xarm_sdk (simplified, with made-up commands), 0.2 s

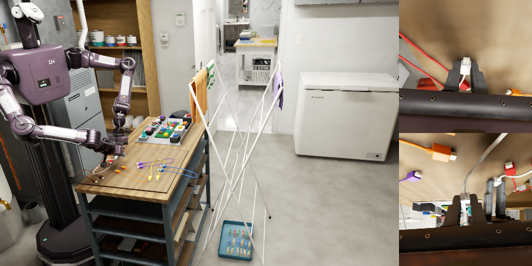R 459 98 75, -19 72 -67, -96 -29 -4, 15. L 379 138 25, 1 -32 -95, 100 3 0, 15. Base. Camera 1542 -879 848, -46 78 -43, 87 49 -4
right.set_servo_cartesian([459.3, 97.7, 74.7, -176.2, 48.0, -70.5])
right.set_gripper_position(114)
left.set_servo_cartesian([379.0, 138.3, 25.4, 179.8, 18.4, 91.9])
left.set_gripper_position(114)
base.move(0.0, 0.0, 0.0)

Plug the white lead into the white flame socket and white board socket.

right.set_servo_cartesian([459.3, 97.7, 74.6, -176.2, 48.0, -70.5])
right.set_gripper_position(0)
left.set_servo_cartesian([381.7, 147.6, 37.4, 179.9, 18.5, 90.5])
left.set_gripper_position(0)
base.move(0.0, -0.1, 0.0)
